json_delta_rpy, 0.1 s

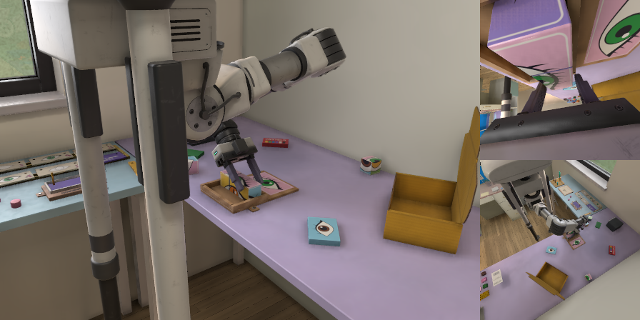R 517 168 50, 0 -71 -71, 100 -1 0, 56. Base. Camera -103 -607 521, 56 74 -38, 80 -60 1

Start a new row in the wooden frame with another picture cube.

{"arm": {"position": {"x": -0.4, "y": 1.9, "z": 8.4}, "rotation": {"roll": 0.3, "pitch": 0.0, "yaw": -0.2}, "grip": 0.65}}
